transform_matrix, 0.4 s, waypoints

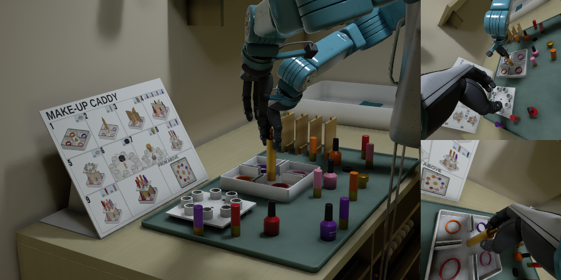R 456 -1 121, 0 0 -100, 78 -63 0, 28, tips 15 26 124, 24 68 125, 6 69 126. L 356 259 258, 0 0 -100, -71 71 0, 35, tips 15 -22 124, 24 -72 125, 6 -72 125. Base. Camera -208 1301 562, 52 -80 -28, -84 -54 -2
right matrix: 0.631 0.775 0.001 0.456 0.775 -0.631 -0.004 -0.001 -0.003 0.003 -1.000 0.121; gripper: 0.028; thumb: 0.015 0.026 0.124; index: 0.024 0.068 0.125; middle: 0.006 0.069 0.126
left matrix: -0.707 -0.707 0.003 0.356 -0.707 0.707 -0.002 0.259 0.000 -0.004 -1.000 0.258; gripper: 0.035; thumb: 0.015 -0.022 0.124; index: 0.024 -0.072 0.125; middle: 0.006 -0.072 0.125
base: 0.000 0.000 0.000

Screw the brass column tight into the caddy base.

right matrix: 0.638 0.770 0.002 0.456 0.770 -0.638 0.004 -0.001 0.005 -0.001 -1.000 0.120; gripper: 0.016; thumb: 0.015 0.029 0.124; index: 0.024 0.061 0.125; middle: 0.006 0.061 0.126
left middle: 0.006 -0.071 0.125
